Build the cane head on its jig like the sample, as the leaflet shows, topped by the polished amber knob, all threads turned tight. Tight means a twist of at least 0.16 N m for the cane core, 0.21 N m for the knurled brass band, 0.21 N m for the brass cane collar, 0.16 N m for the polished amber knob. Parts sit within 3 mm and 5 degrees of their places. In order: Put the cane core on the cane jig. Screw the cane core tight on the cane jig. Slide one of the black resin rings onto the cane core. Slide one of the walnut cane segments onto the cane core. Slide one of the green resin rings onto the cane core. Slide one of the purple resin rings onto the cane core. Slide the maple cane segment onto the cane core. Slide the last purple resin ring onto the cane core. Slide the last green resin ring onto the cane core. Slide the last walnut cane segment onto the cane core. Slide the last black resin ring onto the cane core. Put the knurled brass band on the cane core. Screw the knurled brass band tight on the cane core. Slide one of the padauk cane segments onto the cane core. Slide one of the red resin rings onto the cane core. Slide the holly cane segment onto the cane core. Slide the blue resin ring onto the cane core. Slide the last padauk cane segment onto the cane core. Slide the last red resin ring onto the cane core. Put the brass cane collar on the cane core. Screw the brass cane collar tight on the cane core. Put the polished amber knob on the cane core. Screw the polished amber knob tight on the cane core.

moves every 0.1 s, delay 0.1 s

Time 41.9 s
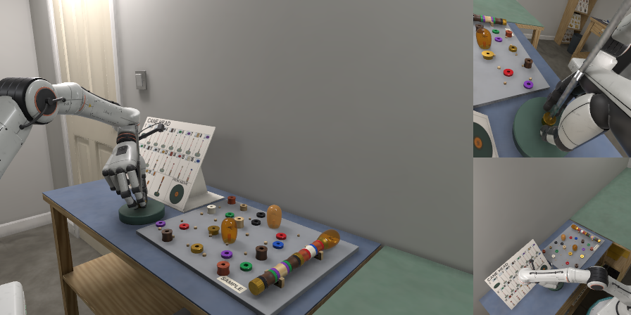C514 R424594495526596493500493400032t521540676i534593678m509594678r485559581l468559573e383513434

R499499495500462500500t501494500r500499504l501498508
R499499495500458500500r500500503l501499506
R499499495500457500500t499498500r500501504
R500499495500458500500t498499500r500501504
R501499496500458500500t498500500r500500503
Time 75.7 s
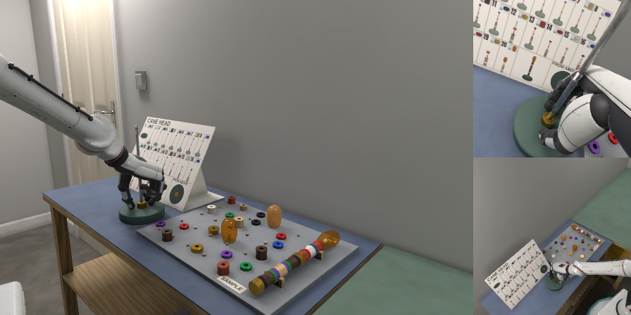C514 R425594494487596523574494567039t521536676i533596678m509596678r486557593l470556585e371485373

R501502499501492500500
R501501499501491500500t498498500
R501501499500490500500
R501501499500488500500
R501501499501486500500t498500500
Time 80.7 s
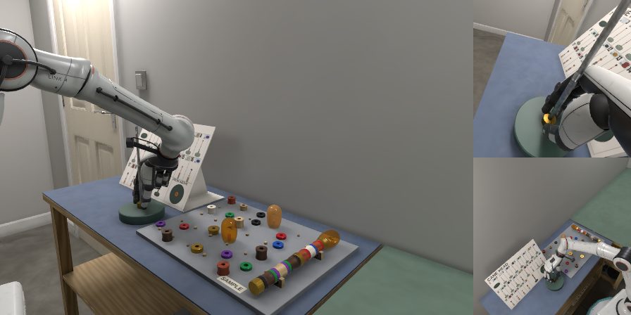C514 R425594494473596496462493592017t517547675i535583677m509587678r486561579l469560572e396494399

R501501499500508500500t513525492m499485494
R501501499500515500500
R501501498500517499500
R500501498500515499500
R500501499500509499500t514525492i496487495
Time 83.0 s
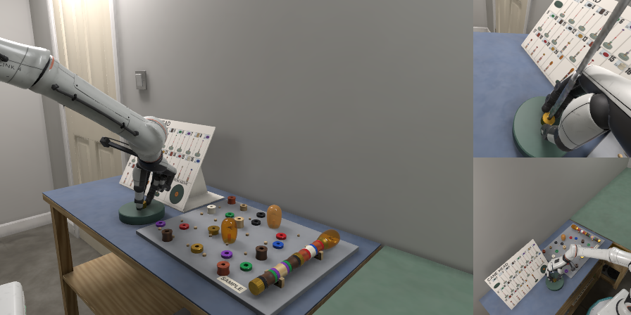C514 R425594494474596509510493599021t520545676i536586678m508588677r486561579l469560572e383487386

Rt501491500i500510500m500510500r500498505l501498504
Rt501483501i499518500m500518501l500499505
Rt501475500i498522500m500524500r500498510l502496506
Rt501475500i498514500m501523500r500498507l501498507
Rt501479499m501509500r500500505l500499504
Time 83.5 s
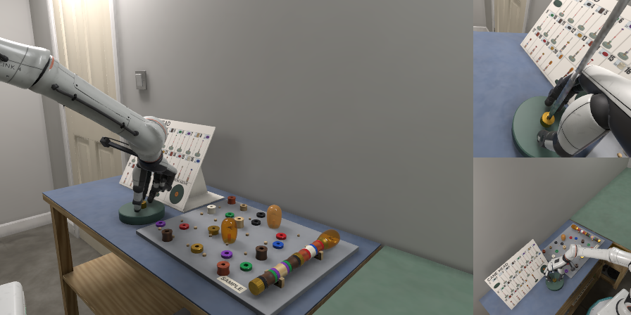C514 R426594494474596509511494599059t522527676i534607678m508609677r486558587l469557578e383487386

Rt500486500m500498501r500500503l500501504
Rt499492500m500493500r500500503l500500503
Rt499497500m500495500
Rt498500501r500499502
Rt498503501l501499501
R501497499t498504501
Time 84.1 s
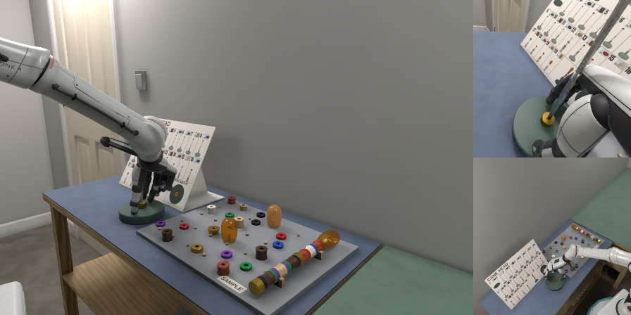C514 R426594494474596508511494599075t523513676i534610678m509610678r486557593l469556584e383487386

R506492499t497506500
R512483498t499507500
R517476497t500507500
R518475497
R514481497
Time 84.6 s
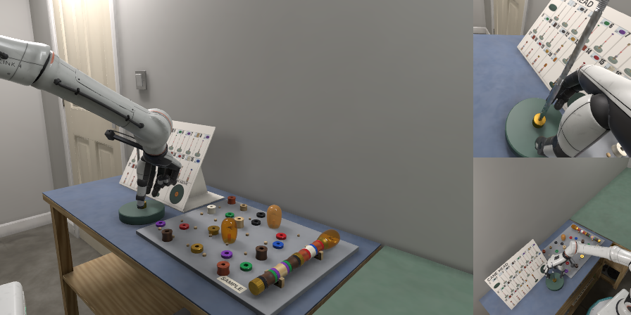C514 R431587494475596509511493599067t521521676i534610678m509609678r486557593l470555585e384487385

R509488498
R504494499
hold
hold
hold
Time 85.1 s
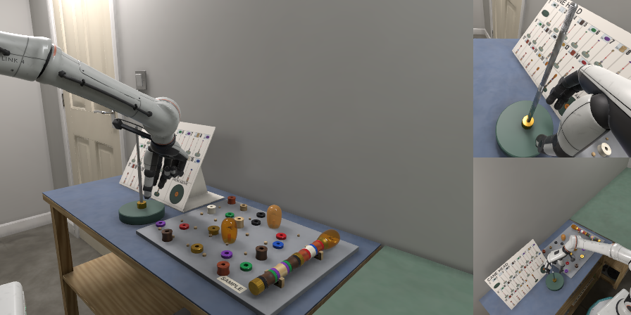C514 R435582493474596509510494599065t521523676i534610678m509609678r486557593l470555585e384487385

Rt500496501i499505502m499494498
Rt500484502i496517503m498472482
Rt501474501i494530500m498460460
Rt501471499i491527498m500462440
Rt500476497i491519497m501481449
Ri495510497m501494476
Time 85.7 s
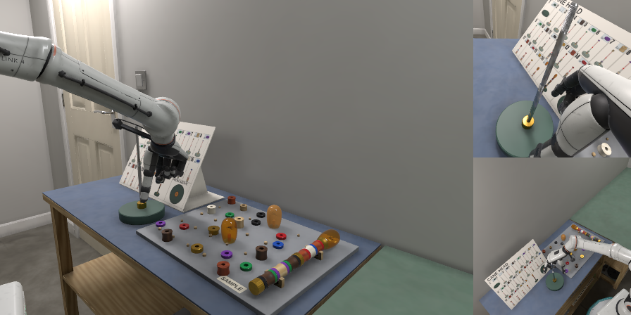C514 R435582493474596509510494599088t522494678i526642678m507564625r486557593l470555585e384487385

Ri498504498m501498491
Rm501500495
R501498499t500502501i499498501
R509490498500503498500t500508501i499494500
R519481497499508497500t500511501i499490500
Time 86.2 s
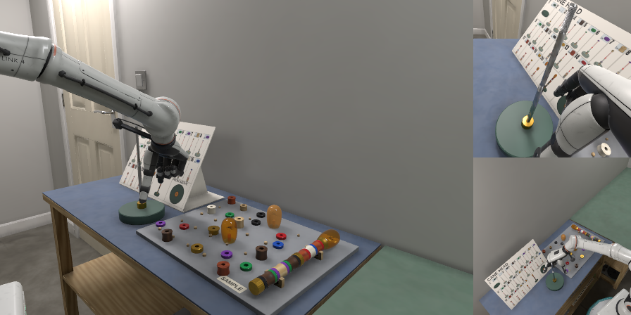C514 R436581493475596509511494599096t521486676i522642678m509562605r486557593l470555585e384487385

R532473496498514495500t500513501i500489500
R543472495497519493500i500490500
R549480494495522492500i500490500
R551490494494524491500t500503498i500490500
R547496495494524491500t500508499i500490499
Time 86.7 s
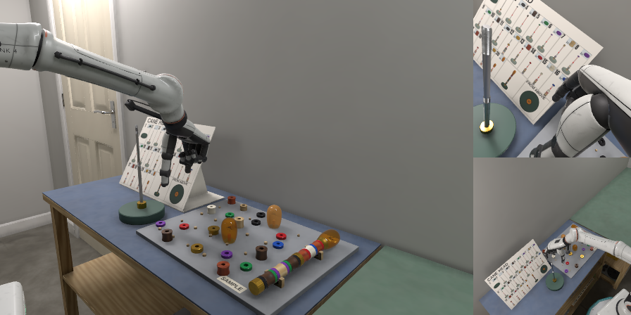C514 R458570491488599509542497591072t521500677i521624678m509562605r486557593l470555585e383487383

R543498496494523491500t500510500i500489499
R541499496494521492500t500511500i500488491
R541499496493521492500t500512500i501488483
R544499496492523493500t500510499i502489481
R547499496491524493500t500509494i502491487
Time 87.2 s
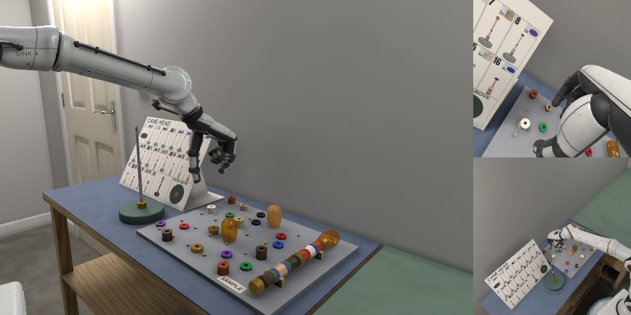C514 R482569490501600500576499565046t521516677i522604665m509562605r486557593l470555585e388489389

R553500495490525494500t501509488i501497495
R555500496490523495500t501510483i500497499
R553504496491520496500t501511483
R545510496492515497500t500507495i500498499
R531520496495509498500t499505502i501492497m500500497r500501498l500501498
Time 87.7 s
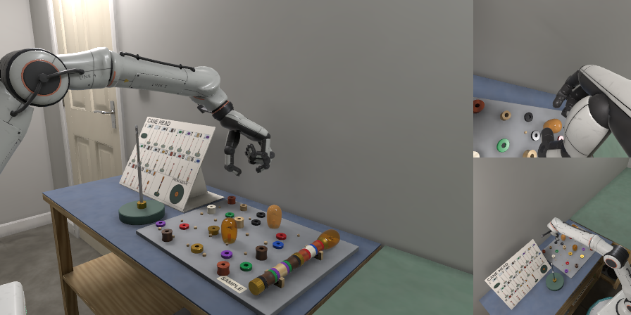C514 R511570487504598483596501528026t523533657i524597657m509562605r486557593l470555585e404501407

R519530497t501500498i500499500m500499500r500500501l501500500
R508535498t501500495i500501501m500500501r500500501
R502535499t501500495l500500501
R500536499t501502499
R499535499500500499500
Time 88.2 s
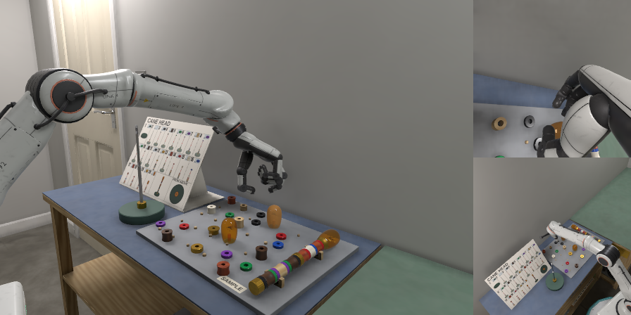C514 R518587487504598480597501523023t523535655i524596656m509562605r486557594l470556585e412509414

R499532499t500501500
R499524499
R499513498
hold
R500499499
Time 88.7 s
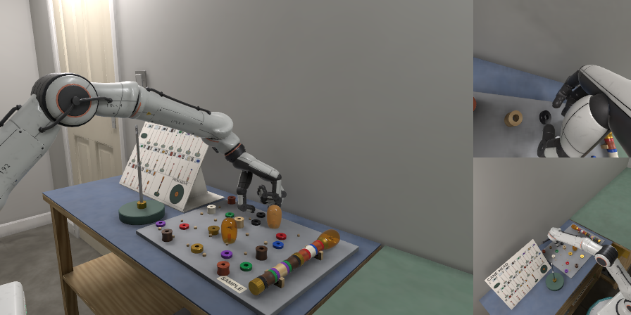C514 R518600487505598480597500523022t524536655i524597656m509562606r486557594l470556585e414511415

hold
Rt500503500i500497500
R499502499t500505500i500495500
R499506500t501505500
R499507500i501495500
R499505499i501495500
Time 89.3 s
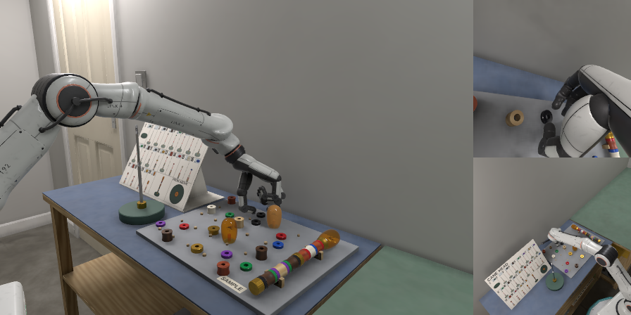C514 R518602487505598480597500523016t524540655i524593656m509562605r486557594l470556585e414511416

R499502499t500501500i501495500
Rt500502500i500495500
Rt500503500i500501500
Rt500501500
Rt500501499i500498499m500500499r500500499
Rt500502498i500495498m500500496r500500496l501500497
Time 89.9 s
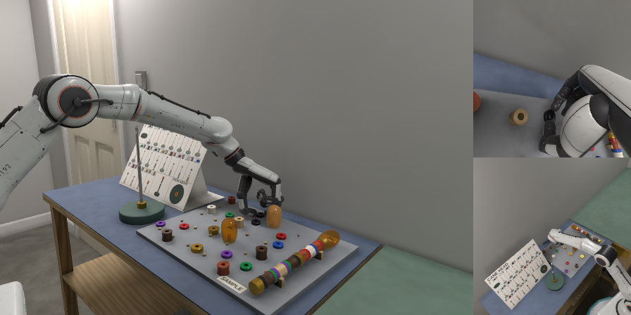C514 R518604487505598480597500523011t524543655i525589657m509562606r486557594l470556585e414512416

Rt500502499m500499495
R500494499t501503499i501496499m500500495r500500496l501501496
R499487499m500500495r500500496l500501496
R496475499t500504499i500497499m500500496r500501496
R490465500500499500500t500505499i500496499m500500496r500501496l500501497
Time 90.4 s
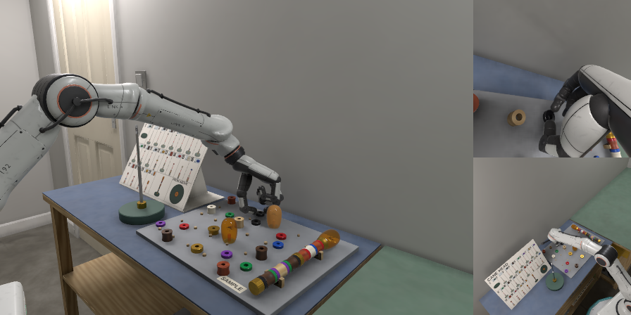C514 R518601487505598480597500523009t525544654i526585656m509562599r486557589l470557580e414511416

R478459502500493500500i501495498m500500496r499501496l500501497
R465456503500487500500t500506498i501494498m500500496r499501496l500501497
R457456504499482501500t500506498i501493498m500500496r499501496l500501497
R455458504499478501500m500501497l500501497
R454460504500475501500i501493497m500501497r500502498
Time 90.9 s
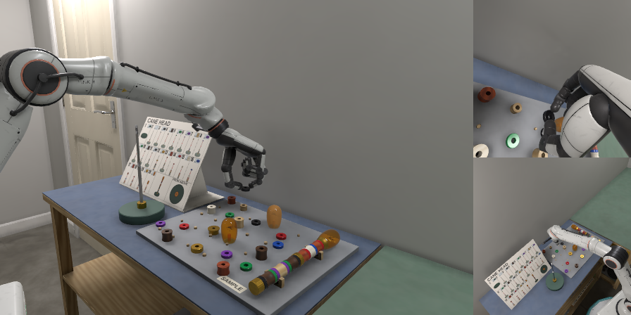C514 R504580488509598481592499540008t524544655i525585657m509562593r486558583l469558575e402499406

R453460504501473502500
R454459504500472502500m500501498r500502498l501500499
R455460504500472502500
R454459505501472502500
R453458504501472503500
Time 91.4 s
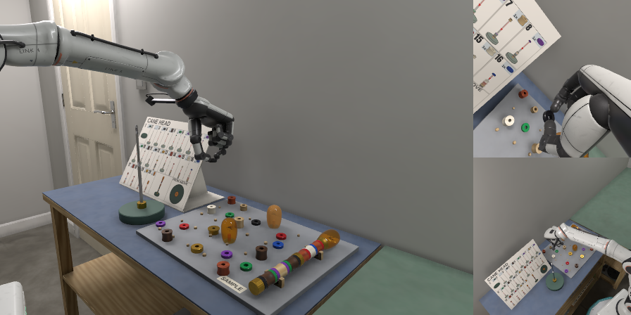C514 R480558491518597486561500580009t524544655i525585657m509564589r486560580l469559573e386488390

R453459504500473503500
R455460504500475502500
R455461504500478502500
R455463504500482503500
R455475505500488503500
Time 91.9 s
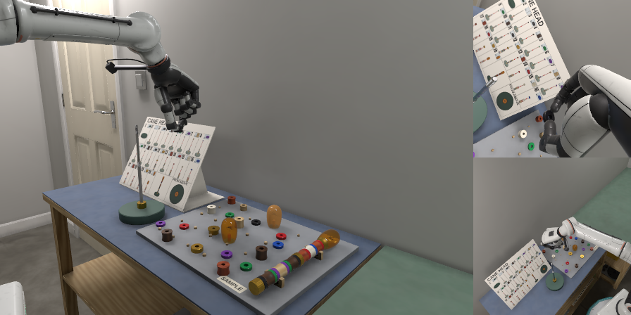C514 R455536493523597496516500599009t524544655i525585657m509564589r486560580l469559572e377486380

R459489504500494502500
R465500503500497502500
R473504501
R486504500
hold
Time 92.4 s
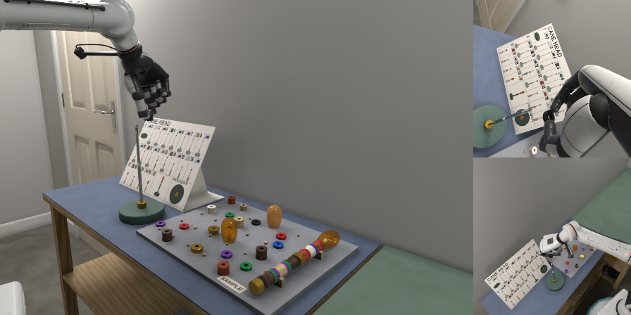C514 R434530495522598499504500600009t524544655i525585657m509564589r486560580l469559572e372485374

R500500499
hold
R498499499
R490499499502500499500
R482499498504500498500
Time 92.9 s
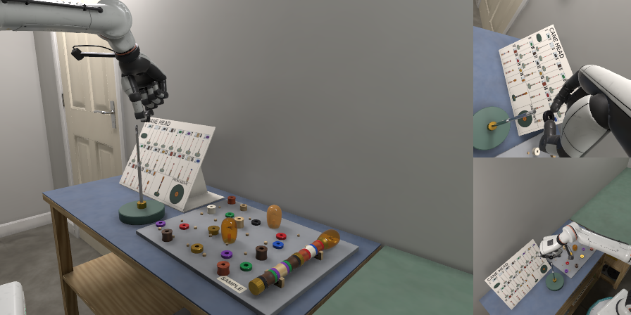C514 R432531495521598499504500600009t524544655i525585657m509564589r486560580l469559572e372485374

R482500498
R488501498
R495503499
R499504499
R500505499
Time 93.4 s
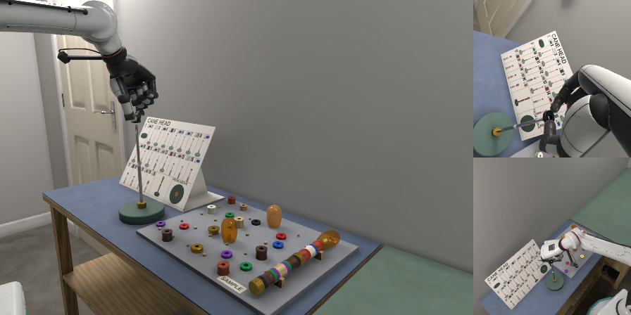C514 R426531495523597503504497600009t524544655i525585657m509564589r486560580l469559572e369485369

R500506499
R501509499501500502500
R501513499501499506500
R503514498501499514500
R504515498501500521500
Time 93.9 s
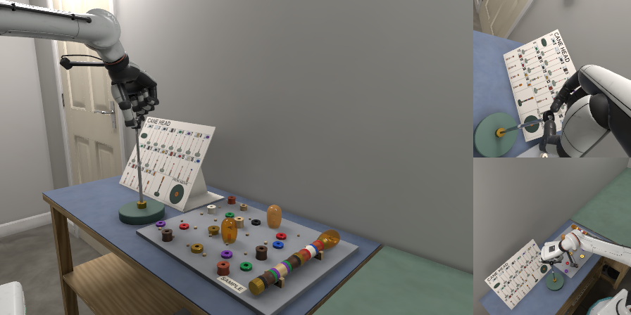C514 R425536495518598503503496600009t524544655i525585657m509564589r486560580l469559572e369485369

R505520499501500521500
R503526499502499518500
R503529499502500517500
R502531498501500515500
R501535498500500509500
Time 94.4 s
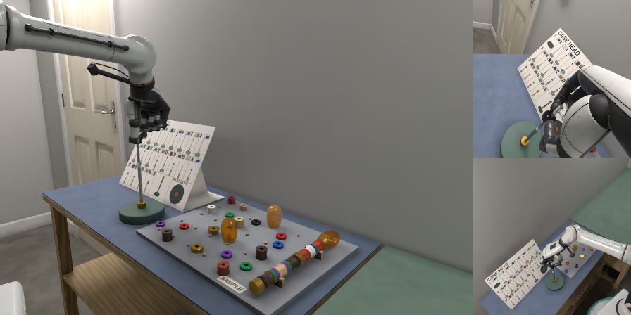C514 R425549495483598504503496600009t524544655i525585657m509564589r486560580l469559572e376485378

R500538499500500504500
R499541499
R499545498
R499547498
R499546498
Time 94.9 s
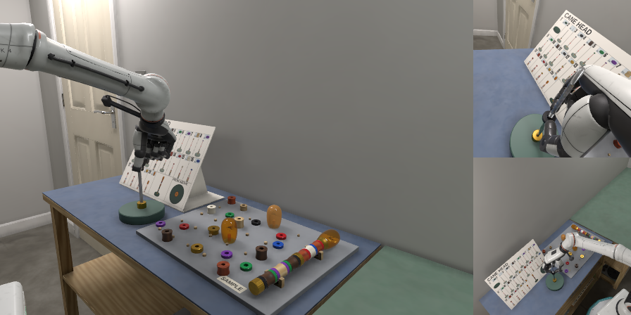C514 R426571495474596504503497600009t523544655i525585657m509564589r486560580l469559572e381486383

R499541498t502507498
R498538498
R498527498
R498517498
R498507498
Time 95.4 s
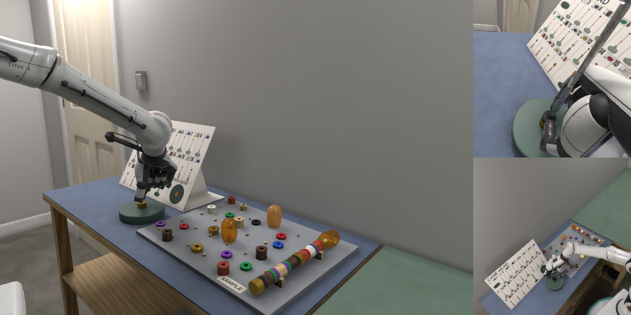C514 R426593495474596504503497600009t524545655i525585657m509564589r486560580l469559572e385488389

hold
hold
Rt501503499i501496499
Rt500499500i500499500
Ri500501500
R499500499t500498500i500502500
